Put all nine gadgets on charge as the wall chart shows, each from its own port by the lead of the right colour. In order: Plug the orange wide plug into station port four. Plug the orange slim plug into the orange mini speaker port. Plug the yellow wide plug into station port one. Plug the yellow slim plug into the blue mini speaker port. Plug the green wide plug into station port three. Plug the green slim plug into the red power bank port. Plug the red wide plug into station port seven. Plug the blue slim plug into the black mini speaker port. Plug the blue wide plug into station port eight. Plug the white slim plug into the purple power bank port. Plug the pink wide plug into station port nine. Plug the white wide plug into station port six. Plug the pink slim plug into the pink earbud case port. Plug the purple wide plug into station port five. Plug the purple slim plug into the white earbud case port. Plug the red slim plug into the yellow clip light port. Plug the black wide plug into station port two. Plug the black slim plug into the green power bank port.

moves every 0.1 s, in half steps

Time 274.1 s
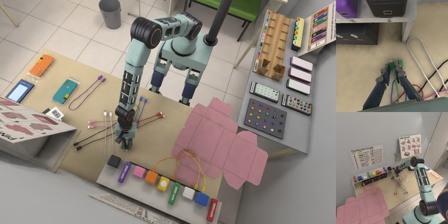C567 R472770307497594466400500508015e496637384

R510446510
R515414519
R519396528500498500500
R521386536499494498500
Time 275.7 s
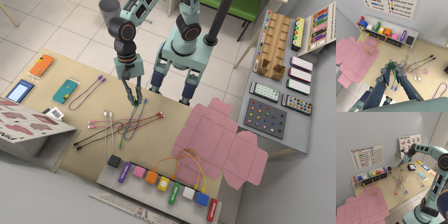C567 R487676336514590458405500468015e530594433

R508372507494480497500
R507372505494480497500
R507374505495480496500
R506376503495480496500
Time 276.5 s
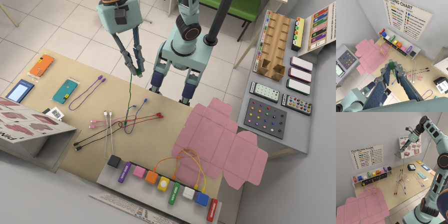C567 R490624339526587458415500447015e525595431

R503446501
R500470500
R500486500
hold
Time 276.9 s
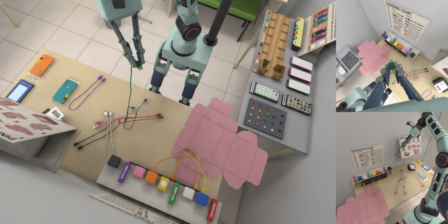C567 R491616339527587457415500447015e522596429

hold
hold
hold
hold
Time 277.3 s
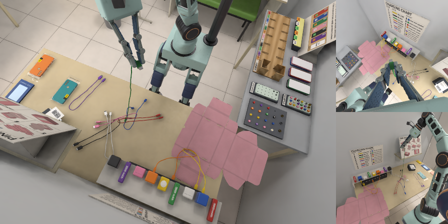C567 R491616339527586457415500447015e522596429

hold
hold
hold
hold
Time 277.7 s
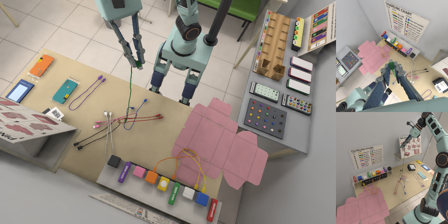C567 R491616339527586457415500447015e522596429

hold
hold
hold
hold
hold
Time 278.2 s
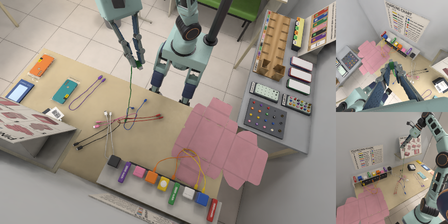C567 R491616339527586457415500447015e522596429

hold
hold
hold
hold
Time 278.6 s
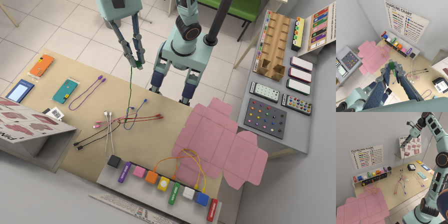C567 R491616339527586457415500447015e522596429

hold
hold
hold
hold
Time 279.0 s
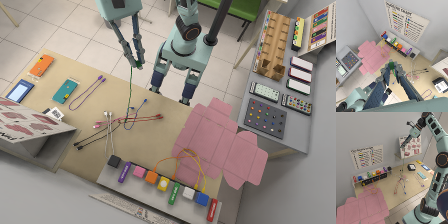C567 R491616339527586457415500447015e522596429

hold
hold
hold
hold
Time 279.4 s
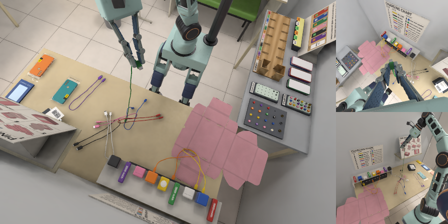C567 R491616339527586457415500447015e522596429

hold
hold
hold
hold
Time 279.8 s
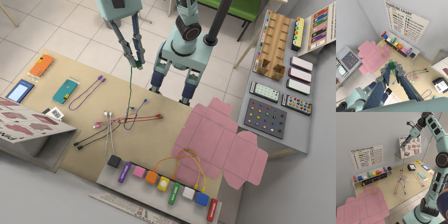C567 R491616339527586457415500447015e522596429

hold
hold
hold
hold
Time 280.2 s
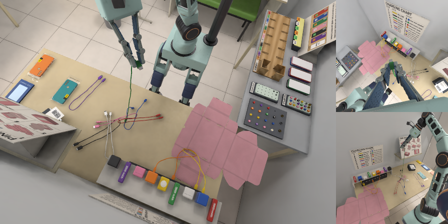C567 R491616339527586457415500447015e522596429

hold
hold
hold
hold
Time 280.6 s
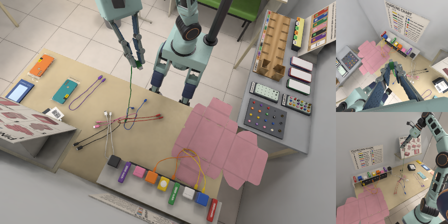C567 R491616339527586457415500447015e522596429

R501476506496502498500
R504448514491506496500
R505418525481514490500
R506400531473522485500
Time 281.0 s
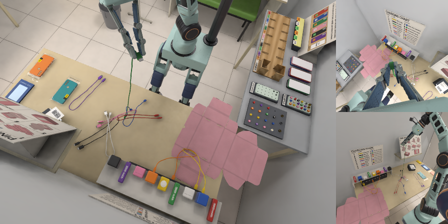C567 R491606342527582449412500452015e523596431

R506398531471522486500
R505408525472520488500
R503430517482514492500
R503456512491506496500
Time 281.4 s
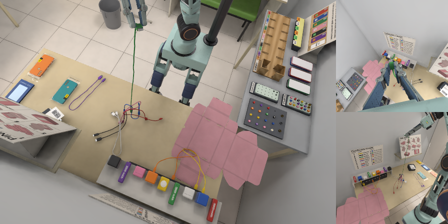C567 R492587347525569432406500465015e529594436

R499476505
R499488503
hold
hold
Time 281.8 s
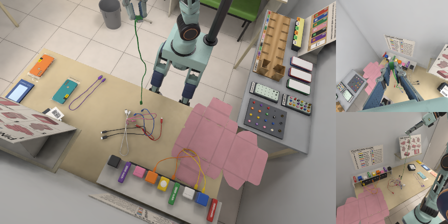C567 R492583348525567430406500466015e528594436

hold
hold
hold
hold
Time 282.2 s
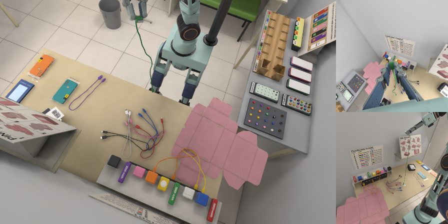C567 R492583348525567430406500466015e528594436

hold
hold
hold
hold
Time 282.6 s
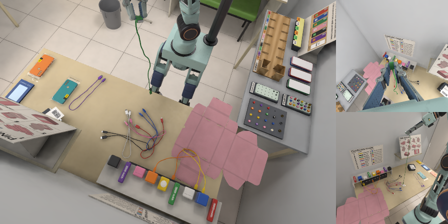C567 R492583348525567431406500466015e528594436

hold
hold
hold
hold
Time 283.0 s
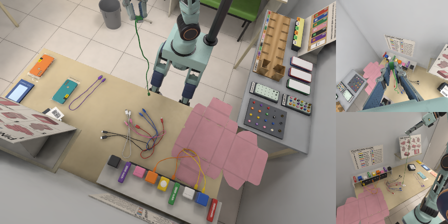C567 R492583348525567431406500466015e528594436

hold
hold
hold
hold
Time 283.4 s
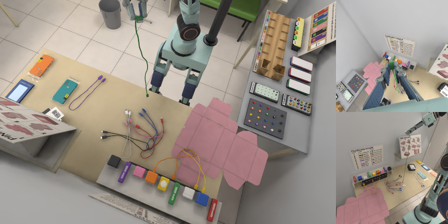C567 R492583348525567431406500466015e528594436

hold
hold
hold
hold
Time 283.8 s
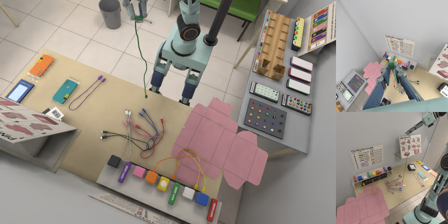C567 R492583348525567431406500466015e528594436

hold
hold
hold
hold
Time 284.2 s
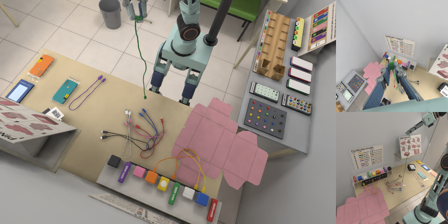C567 R492583348525567431406500466015e528594436

hold
hold
hold
hold
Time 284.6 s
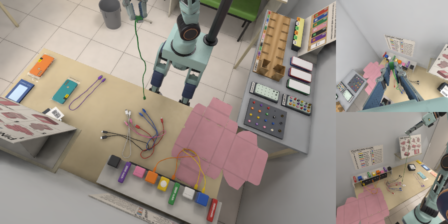C567 R492583348525567431406500466015e528594436

hold
hold
hold
hold
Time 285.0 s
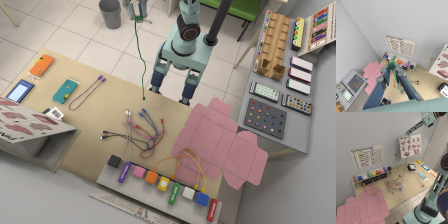C567 R492583348525567431406500466015e528594436

hold
hold
hold
hold
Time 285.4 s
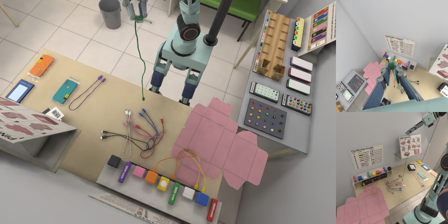C567 R492583348525567431406500466015e528594436

hold
hold
hold
R522514494503498501500
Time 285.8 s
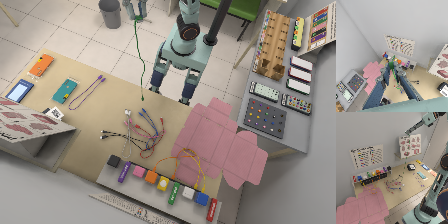C567 R492583348525567431406500466015e528594436

R548532486508496502500
R577548477518492508500
R592560472525488511500
R599566468528486512500
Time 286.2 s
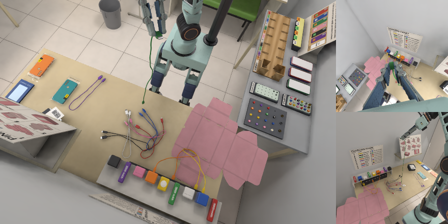C567 R507593344526576440408500460015e538592436

R602568469528486512500
R601568467526486513500
R597572465526486513500
R592578459523490512500
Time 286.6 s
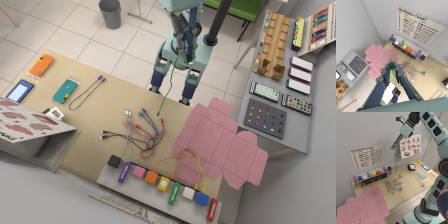C567 R529609337522589460413500451015e541592434

R581580453518496511500
R574584448513502506500
R569588444509506504500e476506470
R563592438506508503500
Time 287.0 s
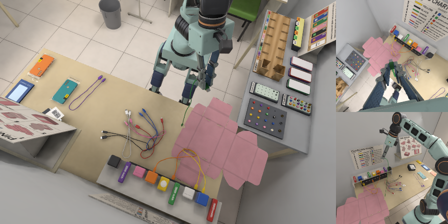C567 R546627326516594471413500451015e538593428

R558594436506510503500
R558594436509508504500
R556596437509508504500
R555596436506510503500
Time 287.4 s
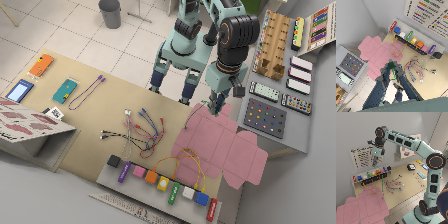C567 R559648313511597477410500456015e532598413

R555598438506510503500
R548604440506512503500
R535608441504516500500
R520612447499526498500
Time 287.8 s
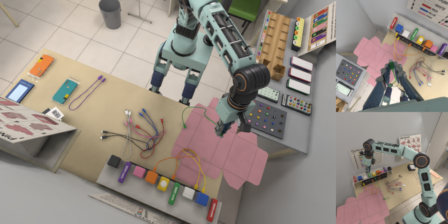C567 R570670300507598482407500464015e534607395

R507618452492536498500
R495620459489542497500
R483622463487544498500e502518476
R476624463487546498500
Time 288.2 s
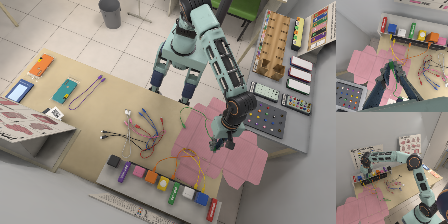C567 R571696291502597475400500492015e536611388

R476622466488546500500
R472622468489544502500
R468620468489540502500
R461618469491532501500
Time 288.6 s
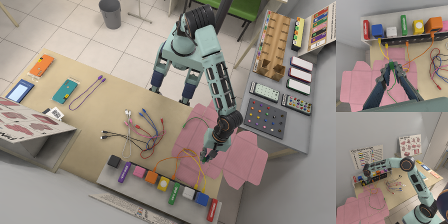C567 R567722284492595469403500524015e541619379

R453618471494524501500
R445618472497518502500
R441610470498512501500e485568451
R439590459499508498500e476572454
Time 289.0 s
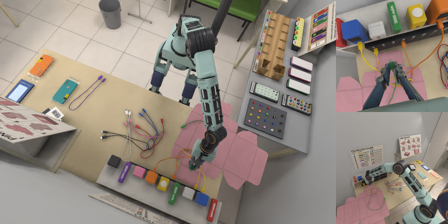C567 R558748277487594468407500536015e543632368

R441568451499506498500e477570460
R458538460
R475516473498502501500
R485504481
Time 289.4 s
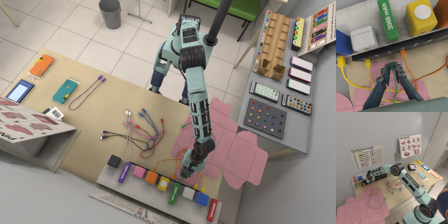C567 R550757269487594468408501538015e539644362

R489502485
R491502489
R494500494
R497500495
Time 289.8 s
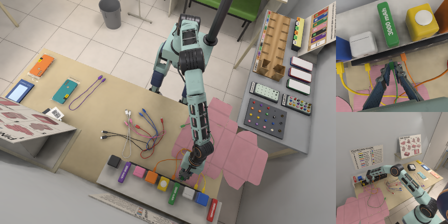C567 R548758266487594468408500539015e539646361

hold
R499500498
hold
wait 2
R497500499
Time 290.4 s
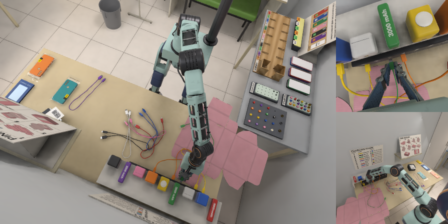C567 R548758266487594468408500539015e539646361

R495500499
R494500494501498502500
R496500493
R497500490500500500500
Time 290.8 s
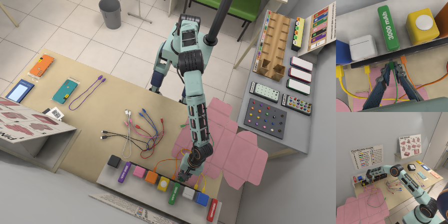C567 R547758265487594469408500538015e538647360

R497500490
R495500491
R494500490
R494500485
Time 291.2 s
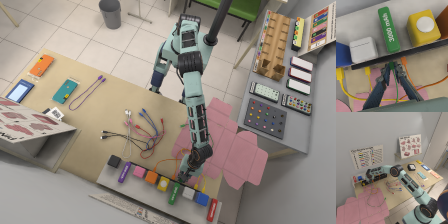C567 R546758264487594469408500538015e538649360

R493500483
R492500482
R490500483
R490500483
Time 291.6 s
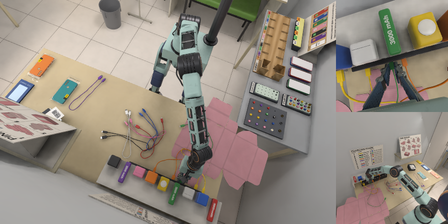C567 R546758262487595470408500538015e538651359

R499502498500500500500
R499502498498500501500
hold
hold
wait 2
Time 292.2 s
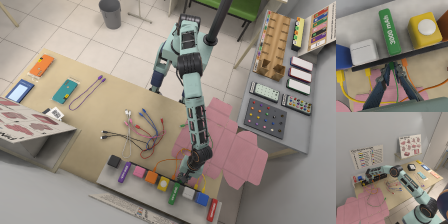C567 R546758262487594469408500538015e538650359

R500500500
hold
hold
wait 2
R500500500500500500514
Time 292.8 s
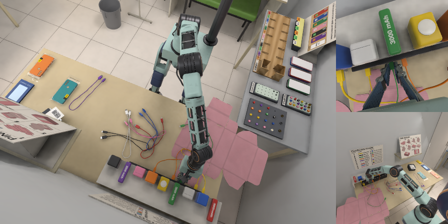C567 R546758262487594469408500538015e538650359

R500500500500500500507
hold
hold
R503490510
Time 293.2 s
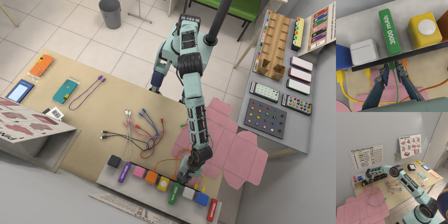C567 R546758263487594469408500538022e538650359

R507472528498500501500
R509460555496508500500
R510462589496520500500
R506476610497534502500
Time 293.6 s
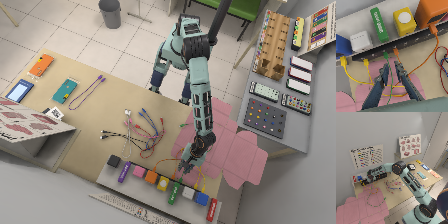C567 R548750277483593468412501547022e541635366

R502488624495550503500
R499498626494560506500
R498500624495562507500e578458543
R498500624496562509500e567470540
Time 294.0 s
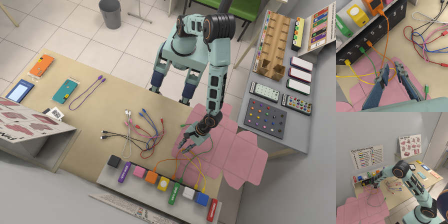C567 R547750305467591474440501580022e557620378

R497502627496564509500
R499504626498562508500
R500506627499564510500
R498522612501554509500
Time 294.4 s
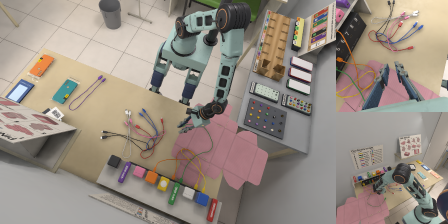C567 R546751332453588489481502598022e569616386

R498548589501538506500
R499560558502524503500
R500554528
R501536506501502502500
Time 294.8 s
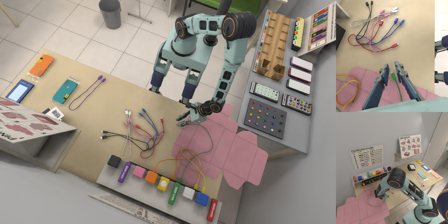C567 R546762343450587497496501600022e577622383

R500518500
R501508497
hold
hold
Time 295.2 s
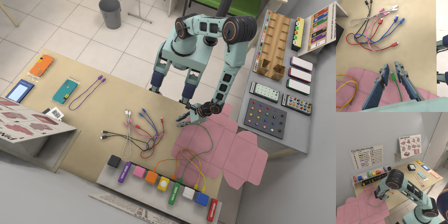C567 R546764342450586497496501600022e578624382

hold
R524484498502482499500
R546474496502466499500
R547486498500470500500
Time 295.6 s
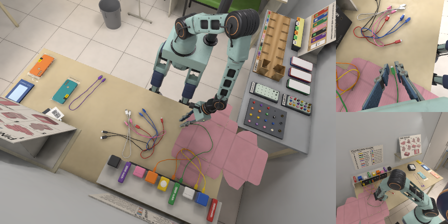C567 R552760342451587490480501598022e579621386

R531508498500484500500e514502504
R516516495500492500500
R503512498
hold
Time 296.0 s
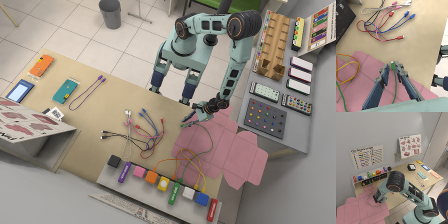C567 R555763342452587487475500597022e582622386

hold
hold
R503502501
R503506501
R502510499
